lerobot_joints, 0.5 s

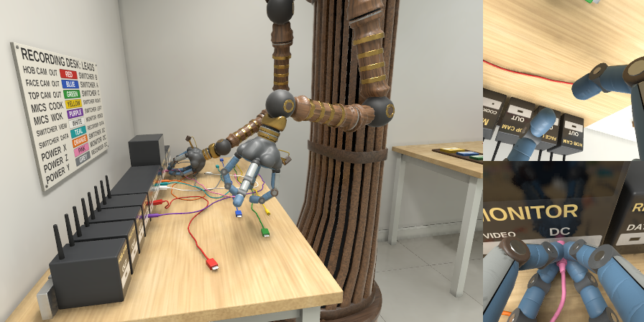R joints -52 -24 36 85 -76 -28 -124, 617 -384 48, 89 -28 -36, -45 -61 -65, 7, tips 0 -11 177, 9 0 180, 1 15 178, -18 -1 179. L joints -6 -19 16 121 9 -78 -38, 501 325 130, 42 0 -91, -78 50 -36, 33, tips 0 26 163, 146 0 158, 0 -26 163, -146 0 157. Torso joints 599. Base. Camera 764 1042 436, -33 -91 -25, -94 35 -3
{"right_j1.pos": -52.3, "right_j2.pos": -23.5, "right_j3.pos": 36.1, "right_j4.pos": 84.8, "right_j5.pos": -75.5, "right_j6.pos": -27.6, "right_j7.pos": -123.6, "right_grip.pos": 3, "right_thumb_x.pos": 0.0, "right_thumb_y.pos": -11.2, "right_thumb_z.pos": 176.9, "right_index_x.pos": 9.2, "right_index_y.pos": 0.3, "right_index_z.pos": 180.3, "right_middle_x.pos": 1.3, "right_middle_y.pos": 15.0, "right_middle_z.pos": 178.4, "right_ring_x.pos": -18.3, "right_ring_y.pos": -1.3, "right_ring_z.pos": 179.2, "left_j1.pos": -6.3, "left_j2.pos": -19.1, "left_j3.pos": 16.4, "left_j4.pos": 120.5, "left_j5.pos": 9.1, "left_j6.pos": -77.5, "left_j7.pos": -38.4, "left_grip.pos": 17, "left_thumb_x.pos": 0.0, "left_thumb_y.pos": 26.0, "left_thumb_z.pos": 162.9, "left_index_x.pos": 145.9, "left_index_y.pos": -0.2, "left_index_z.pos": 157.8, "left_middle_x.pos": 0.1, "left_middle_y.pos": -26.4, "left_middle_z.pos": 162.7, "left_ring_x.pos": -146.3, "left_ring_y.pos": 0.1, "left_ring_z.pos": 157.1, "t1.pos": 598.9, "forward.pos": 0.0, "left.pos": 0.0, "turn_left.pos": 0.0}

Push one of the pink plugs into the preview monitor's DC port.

{"right_j1.pos": -52.2, "right_j2.pos": -23.8, "right_j3.pos": 35.9, "right_j4.pos": 85.1, "right_j5.pos": -75.2, "right_j6.pos": -27.7, "right_j7.pos": -123.9, "right_grip.pos": 13, "right_thumb_x.pos": 0.0, "right_thumb_y.pos": -23.1, "right_thumb_z.pos": 178.2, "right_index_x.pos": 24.5, "right_index_y.pos": 0.4, "right_index_z.pos": 178.7, "right_middle_x.pos": 0.5, "right_middle_y.pos": 25.3, "right_middle_z.pos": 178.7, "right_ring_x.pos": -27.6, "right_ring_y.pos": -0.4, "right_ring_z.pos": 178.6, "left_j1.pos": -6.3, "left_j2.pos": -19.1, "left_j3.pos": 16.4, "left_j4.pos": 120.5, "left_j5.pos": 9.1, "left_j6.pos": -77.5, "left_j7.pos": -38.4, "left_grip.pos": 17, "left_thumb_x.pos": 0.0, "left_thumb_y.pos": 26.7, "left_thumb_z.pos": 163.2, "left_index_x.pos": 145.8, "left_index_y.pos": -0.2, "left_index_z.pos": 157.9, "left_middle_x.pos": 0.1, "left_middle_y.pos": -26.2, "left_middle_z.pos": 162.7, "left_ring_x.pos": -147.2, "left_ring_y.pos": 0.1, "left_ring_z.pos": 156.6, "t1.pos": 599.0, "forward.pos": -0.3, "left.pos": 0.1, "turn_left.pos": 0.0}
